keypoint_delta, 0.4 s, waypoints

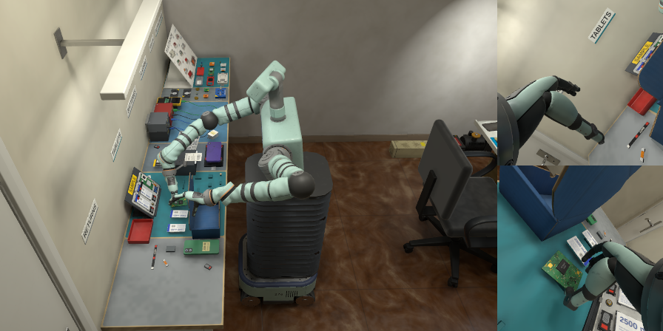R -346 1413 1363, 0 100 0, 19 0 -98, 38, tips 12 5 96, 13 74 97, 6 37 62. L -254 1176 1082, -56 83 -6, 82 55 -16, 81, tips 13 10 103, 18 -89 104, 3 -89 105. Base. Camera 1450, 0 66 75, 100 0 0

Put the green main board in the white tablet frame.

R509531497500500496499500505t500500500i500500500m500500500 L500500500 B500500500
